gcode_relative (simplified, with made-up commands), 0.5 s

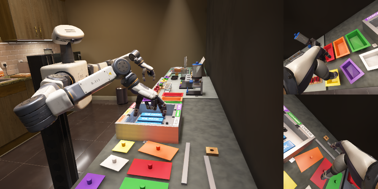R 521 -361 993, 0 0 -100, 100 0 0, 96, tips 15 -13 123, 24 106 124, 6 106 125, -10 40 66, -21 39 59. L 519 359 993, 1 0 -100, -100 0 -1, 38, tips 15 -11 125, 15 -83 126, 6 -43 74, -10 -40 66, -22 -39 60. Base. Camera 536 -1081 1282, -6 96 -27, 100 4 -6

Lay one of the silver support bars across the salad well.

T2 G91 G1 X0.0 Y0.0 Z0.0 A0.0 B0.0 C0.0 S37.4
M100 (base) -3.2 -14.5 2.2
